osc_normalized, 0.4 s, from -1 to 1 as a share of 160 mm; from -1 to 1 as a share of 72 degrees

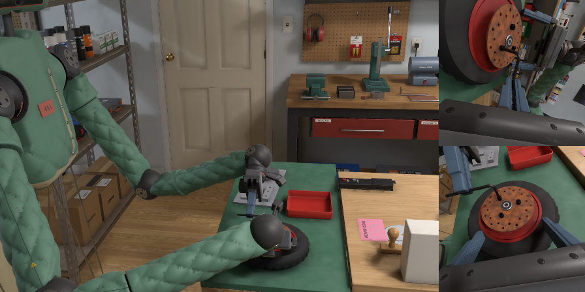R 820 -209 64, 7 75 -65, 100 -9 0, 110. L 758 -115 109, -11 -86 -49, -6 -49 87, 4. Base. Camera 798 -1341 809, -9 93 -37, 100 8 -4

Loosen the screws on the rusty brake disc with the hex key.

[0.000, 0.000, 0.000, 0.000, 0.000, 0.000, -1.00, -0.007, -0.029, -0.010, 0.000, -0.004, 0.054, 1.00, 0.000, 0.000, 0.000]
